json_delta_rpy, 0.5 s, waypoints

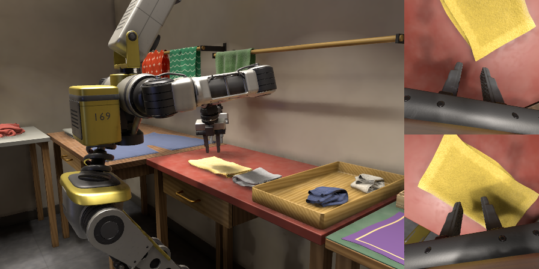R 385 37 840, 20 15 -97, 75 -66 5, 33. L 486 158 841, -6 -14 -99, -75 66 -5, 32. Base. Camera -314 -994 1130, 52 83 -18, 84 -54 -2

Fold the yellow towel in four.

{"right": {"position": {"x": -13.5, "y": 53.8, "z": -9.6}, "rotation": {"roll": -1.1, "pitch": -2.7, "yaw": -22.7}, "grip": 0.32}, "left": {"position": {"x": -13.0, "y": -3.4, "z": -9.9}, "rotation": {"roll": -0.9, "pitch": -2.8, "yaw": -22.3}, "grip": 0.34}}
